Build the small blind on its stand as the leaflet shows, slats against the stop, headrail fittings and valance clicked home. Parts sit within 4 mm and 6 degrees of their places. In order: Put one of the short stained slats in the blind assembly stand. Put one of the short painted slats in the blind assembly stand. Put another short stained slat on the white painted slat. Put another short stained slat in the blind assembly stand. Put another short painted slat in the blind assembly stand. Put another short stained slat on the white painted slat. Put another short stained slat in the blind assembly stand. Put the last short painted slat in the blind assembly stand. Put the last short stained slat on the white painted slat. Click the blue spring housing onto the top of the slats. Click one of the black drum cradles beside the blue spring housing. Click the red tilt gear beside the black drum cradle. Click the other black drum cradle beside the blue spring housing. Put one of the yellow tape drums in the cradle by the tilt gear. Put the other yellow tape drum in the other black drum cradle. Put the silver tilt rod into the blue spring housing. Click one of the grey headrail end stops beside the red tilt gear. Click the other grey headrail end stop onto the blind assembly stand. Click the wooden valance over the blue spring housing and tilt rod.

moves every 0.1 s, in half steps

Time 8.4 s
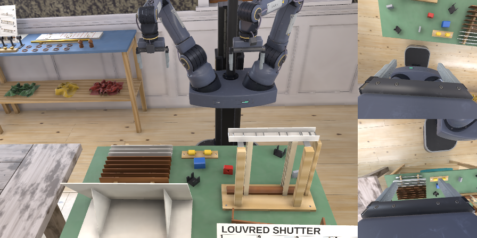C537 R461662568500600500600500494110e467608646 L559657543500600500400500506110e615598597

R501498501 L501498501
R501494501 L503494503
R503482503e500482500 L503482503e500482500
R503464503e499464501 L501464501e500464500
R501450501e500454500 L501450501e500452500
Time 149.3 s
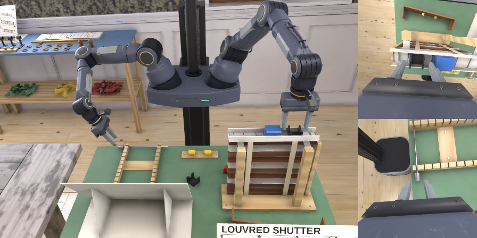C537 R406743542547588497493500400034e371666618 L587673463500600500400500507062e579599540

L475492598
L468508599500504500500
L459534583
L448558562501504501500
L443576538
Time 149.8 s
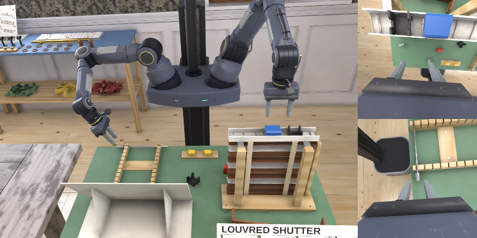C537 R406743542547588497493500400034e371666618 L577678485501600500400501510062e579587557

L442584522501504501500
L444586515
L441588512500504500500
L443586511
L443588511499502501500
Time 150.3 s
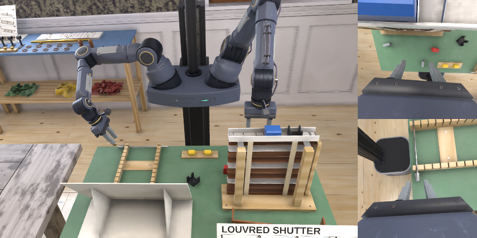C537 R406743542547588497493500400034e371666618 L562701489500600501401500512062e574591547

L443586511499502501500
L444586512499504501500
L443588511
L446586511500502500500
L446584511500504500500
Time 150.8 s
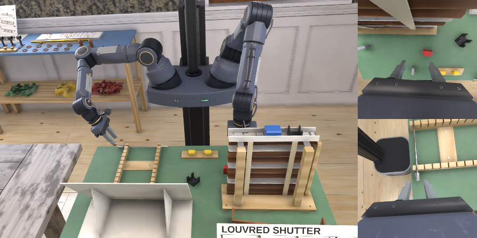C537 R406743542547588497493500400034e371666618 L547724492500600500401500515062e564601533

L447580510
L458564508499502501500
L473540506
L487520504
L496508504
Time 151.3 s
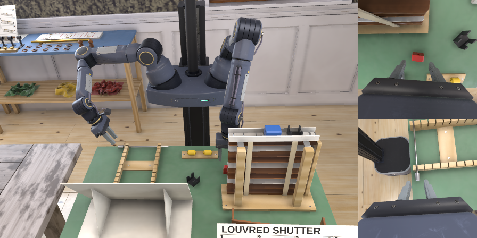C537 R405743542547588497493500400034e371666618 L537738493500600500401500516062e554610526

hold
L501500501
hold
hold
L501516501500502500500
L500534500500504500500
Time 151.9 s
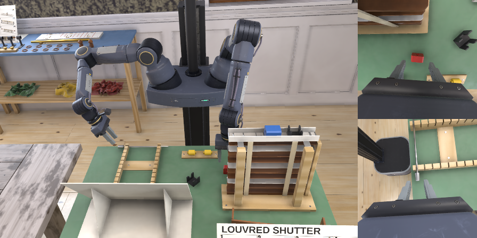C537 R405743542547588497493500400034e371666618 L536741493500600500402500517062e554612525

L501542501
L501540501
L501536501
L501532501
L501518501
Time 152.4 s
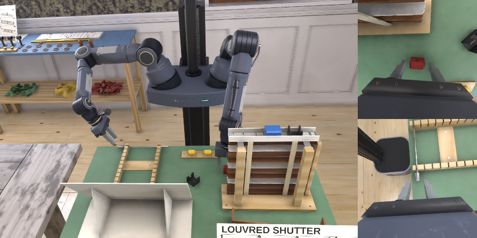C537 R405743542547588497493500400034e371666618 L536751493500600500402500518062e552620520

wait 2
L501498501500500500460
L501498501500500500460
L501498501500500500460
hold
L501500501500500500460
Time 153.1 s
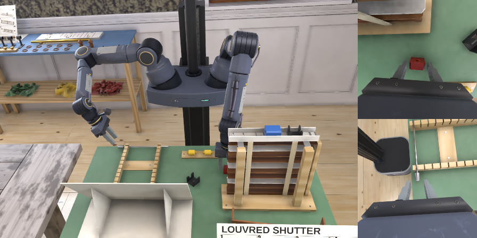C537 R405743542547588497493500400034e371666618 L536751493500600500402500518045e551620520

L501500501500500500460
L501500501500500500490
L501500501500500500490
L501500501500500500490
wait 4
L501476501
L507450502499504501500
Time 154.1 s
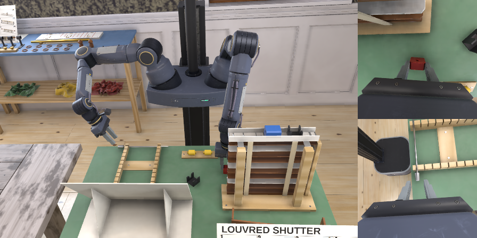C537 R406743542547588497493500400034e371666618 L536750493500600500402500518040e552619521

L523424501499512501500
L541410504500522500500
L556404503501530499500
L563408505500532500500
L565408504500534500500
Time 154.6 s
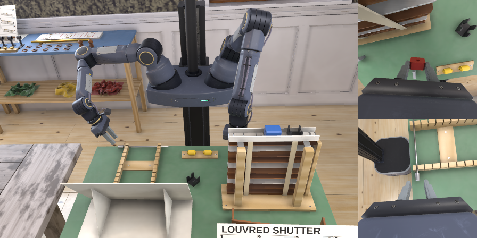C537 R405743542547588497493500400034e371666618 L547727493500600499407500538040e566603532

L563410505500536500500
L563410505501536499500
L565408504501534499500
L565408504500534500500
L565410504501534501500
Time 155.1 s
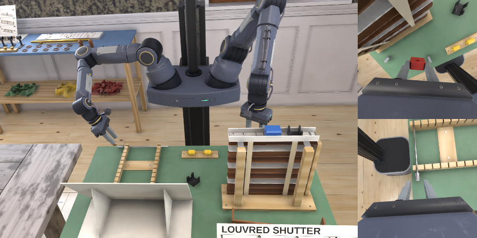C537 R406743542547588497493500400034e371666618 L563704494500600500424500564040e580592549

L568408504500536500500
L563410505500536500500
L565408504500536500500
L564410502500536500500
L561414494500536500500
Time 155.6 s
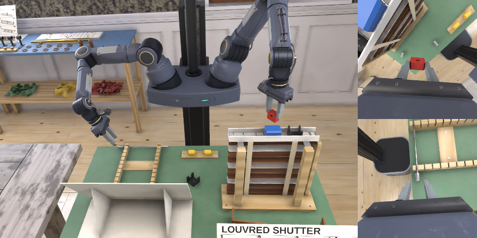C537 R406743542547588497493500400034e371666618 L580680494500600500448500586040e587586565

L560422484501538499500
L553438463501538499500
L547454445500538500500
L540470424500536500500
L533484408500536500500
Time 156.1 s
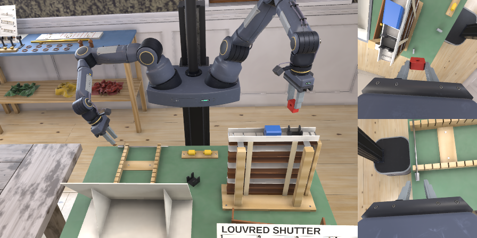C537 R406743542547588497493500400034e371666617 L593665483500600500480499598040e589590559

L526494397499536499500
L523500402497534500500
L516506424497526500500
L511512450499516499500
L506518473499508499500
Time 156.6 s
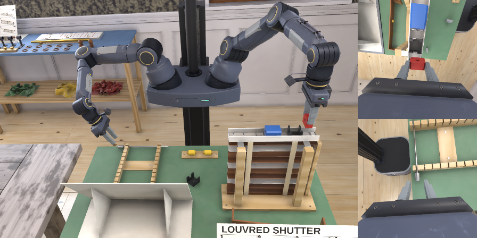C537 R406743542547588497493500400034e371666618 L598665461500600501506499600040e588605538

L503520492
L503516500
L501508501
L500504503
hold
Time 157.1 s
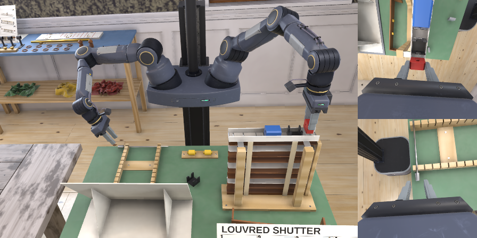C537 R406743542547588497493500400034e371666618 L598669459500600500507500600040e588607537

hold
hold
L501500501
L503506503
L503510503
L501510504
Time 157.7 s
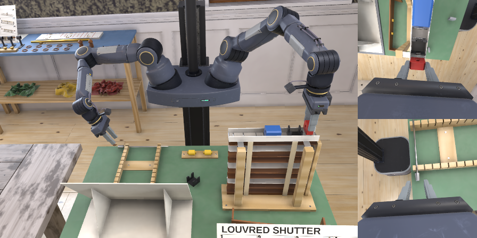C537 R406743542547588497493500400034e371666618 L598670459500600500507500600040e589607537

L500510503
L500510503
L501512501
L501512501
L501510501
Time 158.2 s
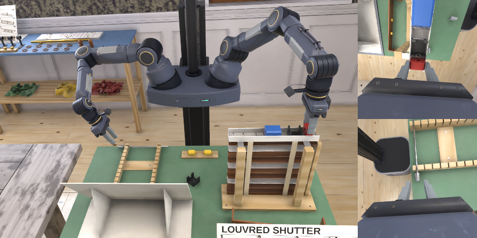C537 R406743542547588497493500400034e371666618 L598674459500600500507500600040e589608537

L500510503
L500510503
L503510503
L501512501
L501516501
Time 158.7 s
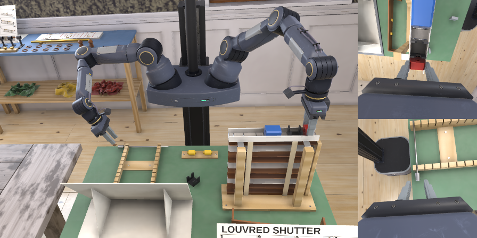C537 R405743542547588497493500400034e371666618 L598675460500600500507500600040e589608537

L501522501501502501500
L501526501
L503526503
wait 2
L503500500500500500500
hold
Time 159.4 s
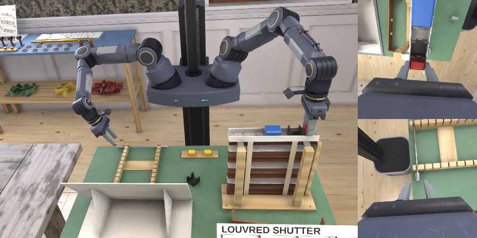C537 R405744542547588497493500400034e371666617 L598675459500600500507500600040e589608537

hold
hold
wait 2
L503500503501502501515
hold
hold
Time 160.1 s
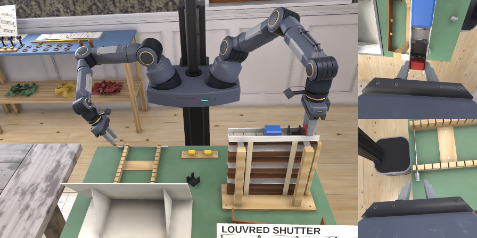C537 R406743542547588497493500400034e371666618 L598675459500600500507500600040e589608537

hold
hold
L501500501500500500500
L498486504500500500507
L497462505
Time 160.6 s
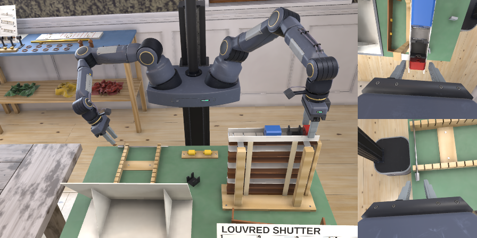C537 R406743542547588497493500400034e371666618 L598675460500600500507500600062e589608537

L478452520499496501500
L446464545499488501500
L421476568500484500500
L411486574500482500500
L412492573500482500500
